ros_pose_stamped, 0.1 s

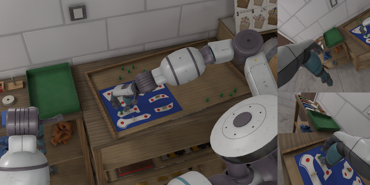R 744 155 68, 3 1 -100, 85 53 3, 23, tips 21 37 153, 34 81 155, 9 79 154. L 561 563 310, 0 0 -100, -100 0 0, 119, tips 21 14 152, 30 -130 154, 6 -130 154. Base. Camera -179 544 1221, 61 -32 -72, -45 -89 1
right_pose: {position: {x: 0.7445, y: 0.1553, z: 0.0680}, orientation: {x: 0.484, y: 0.875, z: 0.011, w: 0.010}}
right_gripper: {position: 0.0228}
right_thumb: {thumb_x: 0.0213, thumb_y: 0.0371, thumb_z: 0.1529}
right_index: {index_x: 0.0337, index_y: 0.0812, index_z: 0.1546}
right_middle: {middle_x: 0.0090, middle_y: 0.0794, middle_z: 0.1544}
left_pose: {position: {x: 0.5610, y: 0.5625, z: 0.3099}, orientation: {x: 0.707, y: -0.707, z: 0.000, w: 0.000}}
left_gripper: {position: 0.1190}
left_thumb: {thumb_x: 0.0214, thumb_y: 0.0135, thumb_z: 0.1519}
left_index: {index_x: 0.0299, index_y: -0.1296, index_z: 0.1536}
left_middle: {middle_x: 0.0058, middle_y: -0.1301, middle_z: 0.1545}
base: {forward: 0.0000, left: 0.0000, turn_left: 0.000}

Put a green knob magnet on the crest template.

right_pose: {position: {x: 0.7440, y: 0.1552, z: 0.0684}, orientation: {x: 0.484, y: 0.875, z: 0.011, w: 0.010}}
right_gripper: {position: 0.0154}
right_thumb: {thumb_x: 0.0218, thumb_y: 0.0404, thumb_z: 0.1524}
right_index: {index_x: 0.0337, index_y: 0.0790, index_z: 0.1541}
right_middle: {middle_x: 0.0089, middle_y: 0.0782, middle_z: 0.1539}
left_pose: {position: {x: 0.5610, y: 0.5626, z: 0.3098}, orientation: {x: 0.707, y: -0.707, z: 0.000, w: 0.000}}
base: {forward: 0.0001, left: -0.0001, turn_left: 0.000}
